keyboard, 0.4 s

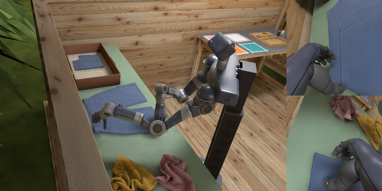R 218 1116 1271, 0 100 0, 5 0 -100, 62, tips 14 9 125, 21 85 126, 4 86 125, -12 86 122, -27 84 111. L -182 1113 1218, -1 100 0, 62 0 -79, 63, tips 15 -8 124, 21 -86 126, 4 -86 125, -12 -86 122, -27 -85 110. Base. Camera 1165, 5 58 82, 100 -9 0

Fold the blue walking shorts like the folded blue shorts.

R> d1 f3 w2 little 1 -1 0 L> f4 x1 little 1 2 1
